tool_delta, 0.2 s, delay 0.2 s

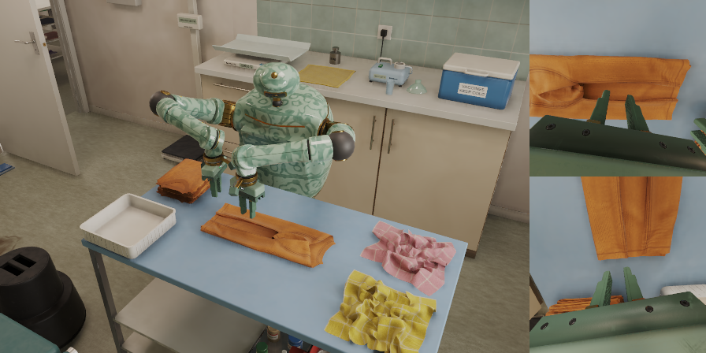R -187 908 1380, 0 100 0, -34 0 -94, 22. L -70 904 1245, 0 100 0, -78 0 63, 28. Base. Camera 1001, -1 52 85, 100 2 0

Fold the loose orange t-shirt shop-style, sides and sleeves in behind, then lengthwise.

R502496501499499487500 L508512500500500498500 B500500500
